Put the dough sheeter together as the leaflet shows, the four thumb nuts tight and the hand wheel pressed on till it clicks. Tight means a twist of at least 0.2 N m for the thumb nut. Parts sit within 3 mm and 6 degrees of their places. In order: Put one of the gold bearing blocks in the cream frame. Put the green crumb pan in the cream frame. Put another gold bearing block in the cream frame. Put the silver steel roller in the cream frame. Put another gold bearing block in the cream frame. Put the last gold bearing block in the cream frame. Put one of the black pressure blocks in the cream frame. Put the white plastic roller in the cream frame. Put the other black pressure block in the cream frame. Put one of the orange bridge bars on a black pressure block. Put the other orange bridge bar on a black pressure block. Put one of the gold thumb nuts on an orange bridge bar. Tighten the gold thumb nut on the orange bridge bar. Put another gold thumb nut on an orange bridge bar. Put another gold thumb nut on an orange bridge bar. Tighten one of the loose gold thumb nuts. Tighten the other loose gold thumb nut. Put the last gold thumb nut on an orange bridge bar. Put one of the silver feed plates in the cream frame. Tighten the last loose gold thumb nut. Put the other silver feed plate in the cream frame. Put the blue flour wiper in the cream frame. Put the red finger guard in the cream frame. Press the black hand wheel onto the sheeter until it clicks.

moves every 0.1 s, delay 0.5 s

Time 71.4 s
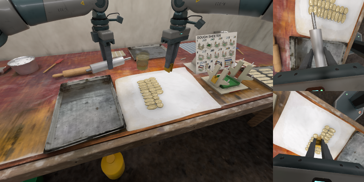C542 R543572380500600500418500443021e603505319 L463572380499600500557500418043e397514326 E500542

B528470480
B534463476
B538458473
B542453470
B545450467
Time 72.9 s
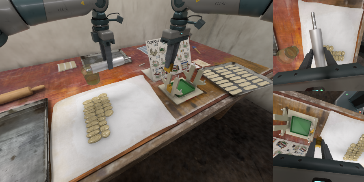C542 R543572380500600500418500443021e603505319 L463572380499600500557500418043e398514326 E500542

B511489492
hold
hold
hold
hold
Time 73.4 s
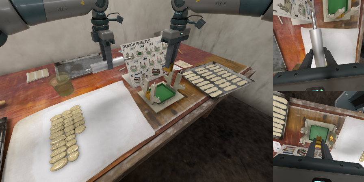C542 R543572380500600500418500443021e603505318 L463572380499600500557500418043e397514326 E500542

hold
hold
hold
hold
R506498506
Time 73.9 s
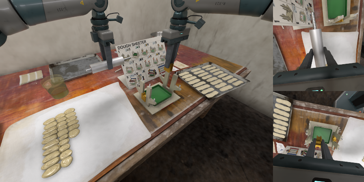C542 R543572380500600500418500442021e604505319 L463572380500600500557500418043e398514326 E500542

R515500516500501500500
R527504530500502500500
R533510538500503500500
R527517531
R516521518
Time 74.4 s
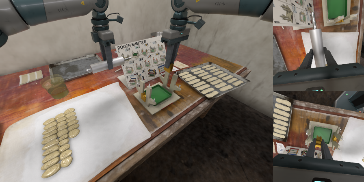C542 R543572380500600500418500443021e603505319 L463572380500600500557500418043e398514326 E500542

R506519505
R502513499
hold
hold
L500497499
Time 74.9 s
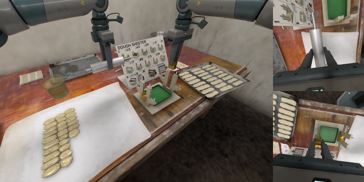C542 R552575391499600499417499445021e603510322 L463572380500600500557500418043e398514326 E500542

hold
hold
hold
hold
hold
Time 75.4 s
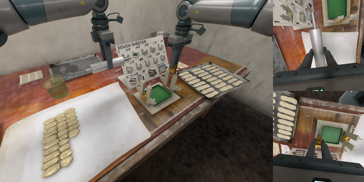C542 R554581393500600500417500445021e604513323 L463572380500600500557500418043e398514326 E500542

hold
hold
R501499499
R502500499
R502503499
R501506499
R500508498
R500508498
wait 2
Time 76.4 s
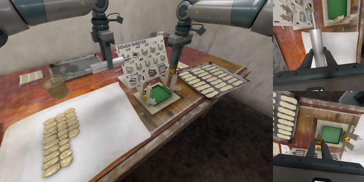C542 R554581393500600500417500445021e604514323 L463572380500600500557500418043e398514326 E500542

hold
R500500499
R500498499
R500497498
hold
